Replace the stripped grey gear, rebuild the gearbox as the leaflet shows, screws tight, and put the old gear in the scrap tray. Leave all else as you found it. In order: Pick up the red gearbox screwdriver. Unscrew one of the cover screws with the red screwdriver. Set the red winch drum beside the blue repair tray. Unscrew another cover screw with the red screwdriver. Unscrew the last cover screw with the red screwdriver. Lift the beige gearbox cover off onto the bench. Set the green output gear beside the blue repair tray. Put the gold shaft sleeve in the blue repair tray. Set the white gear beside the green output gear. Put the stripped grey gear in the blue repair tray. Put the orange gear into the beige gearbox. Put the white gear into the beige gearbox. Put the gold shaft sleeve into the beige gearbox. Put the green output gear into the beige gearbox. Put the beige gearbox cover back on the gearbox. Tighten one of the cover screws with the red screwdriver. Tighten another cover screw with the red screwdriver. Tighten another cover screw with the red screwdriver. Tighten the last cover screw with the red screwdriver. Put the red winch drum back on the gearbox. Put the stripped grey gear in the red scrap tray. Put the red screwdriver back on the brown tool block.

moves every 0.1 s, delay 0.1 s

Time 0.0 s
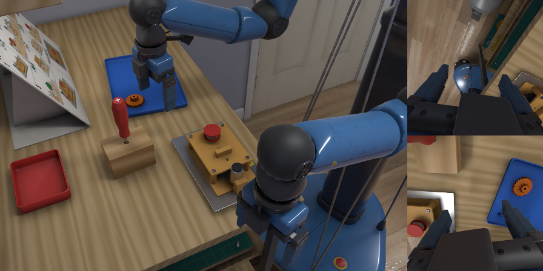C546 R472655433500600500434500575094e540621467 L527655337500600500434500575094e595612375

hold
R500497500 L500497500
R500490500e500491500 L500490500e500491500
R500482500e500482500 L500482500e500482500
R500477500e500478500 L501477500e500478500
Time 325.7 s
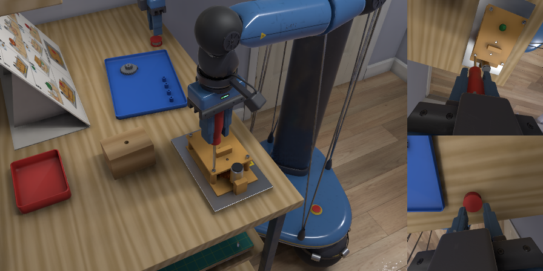C546 R461671537500600500455500590030e530609496 L506639386500600500577500564027e574583428

L500500501500444500500
L500500500500444500500
L500499500500443500500
L500499500500443500500
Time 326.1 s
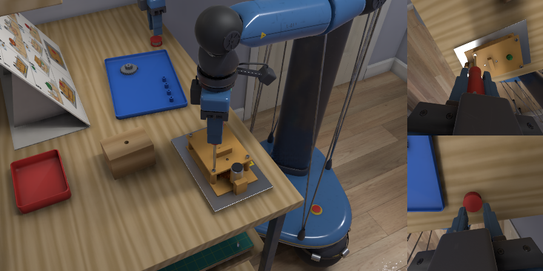C546 R461671537500600500455500590030e530609496 L506639386500600500499500600027e574583428

L500499500500444500500
L500500501500444500500
L500500501500444500500
L500500500500443500500
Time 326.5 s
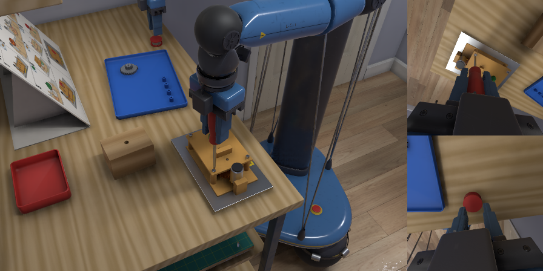C546 R461671537500600500455500590030e530609496 L506639386500600500423500563027e574583428

L500499500500443501500
L500500500500444501500
L500501500500444500500
L500502500500443500500
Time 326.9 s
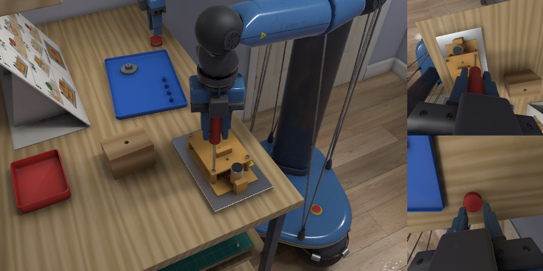C546 R461671537500600500455500590030e530609496 L506639386500600500402500481027e574583428

L500503500500448500500
L500503500500472500500
L500503501500497500500
L500503501500511500500
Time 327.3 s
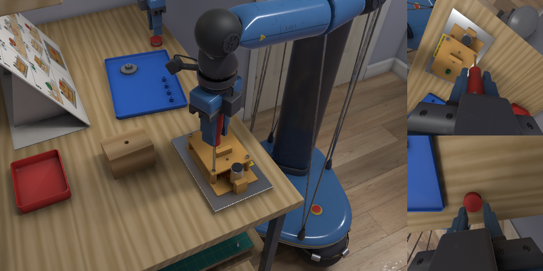C546 R461671537500600500455500590030e530609496 L506640386500600500436500423027e574583428

L500503501500519500500
L500502500501534500500
L500502500501548500500
L500502501500554500500
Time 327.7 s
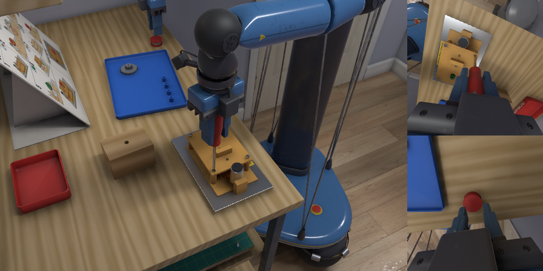C546 R461671537500600500455500590030e530609496 L506640386500600500415500447027e574582428

L501502501500555500500
L501502500501555500500
L501502500501555500500
L501502501500555500500
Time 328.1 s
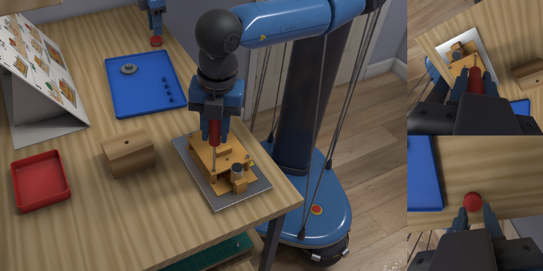C546 R461671537500600500455500590030e530609496 L506641386500600500403500526027e574583428

L500502501500555500500
L500502500500555499500
L501502500500555499500
L501502500500555500500
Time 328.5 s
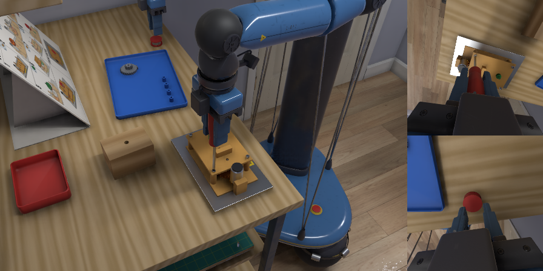C546 R461671537500600500455500590030e530609496 L506641386500600500455500589027e574583428

L501502500500555500500
L500502500500555500500
L500502500500552500500
L500502500500532500500
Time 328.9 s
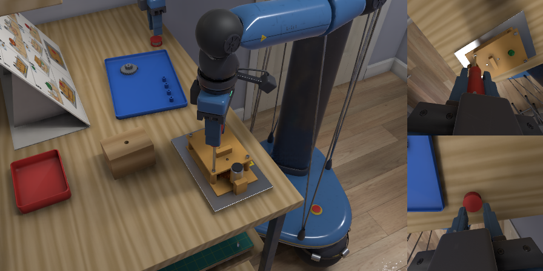C546 R461671537500600500455500590030e530609496 L506641386500600500536500593027e574583428

L500502500500511500500
hold
hold
L501502500500520500500
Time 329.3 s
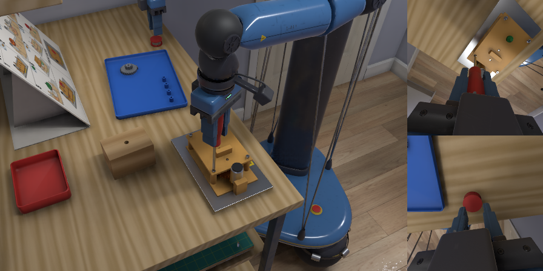C546 R461671537500600500455500590030e530609496 L506641386500600500560500580027e574583428

L501502500500539500500
L500502500500545500500
L500502500500546499500
L500502500500546500500
